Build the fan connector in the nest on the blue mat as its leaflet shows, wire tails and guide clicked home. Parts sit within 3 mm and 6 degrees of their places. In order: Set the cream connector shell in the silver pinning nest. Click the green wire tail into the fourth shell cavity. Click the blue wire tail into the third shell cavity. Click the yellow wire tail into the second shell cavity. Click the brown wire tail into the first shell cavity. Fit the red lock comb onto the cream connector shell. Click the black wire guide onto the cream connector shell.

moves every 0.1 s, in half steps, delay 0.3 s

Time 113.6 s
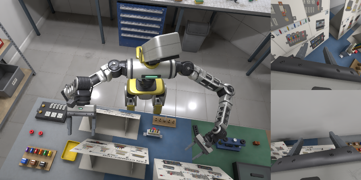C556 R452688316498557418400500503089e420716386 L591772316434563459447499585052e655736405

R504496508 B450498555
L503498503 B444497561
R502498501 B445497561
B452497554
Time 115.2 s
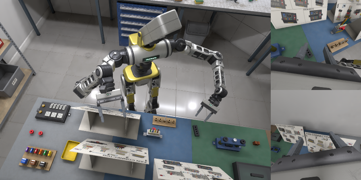C556 R485688334521557421403500475089e435716392 L619772373448563443426499567052e656736476

L506536492504472498500
L504538491504470498500
L503538492504472498500
L503534492504474498500
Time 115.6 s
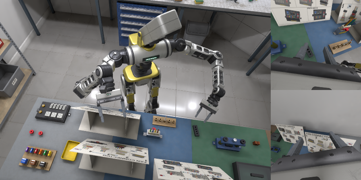C556 R485688334521557421403500475089e435716392 L620775372455565438419499559052e656736477

L504532493503474499500
L504532493503474499500
L503532495503474499500
L504534493503472499500
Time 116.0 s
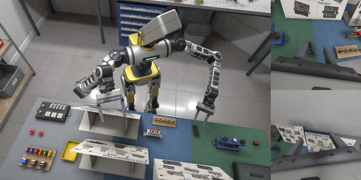C556 R485688334521557421403500475089e435716392 L620783370469567432409500541052e655737477

L507534493503470499500
L506536494503468499500
L506534494501466498500
L505524496501472498500
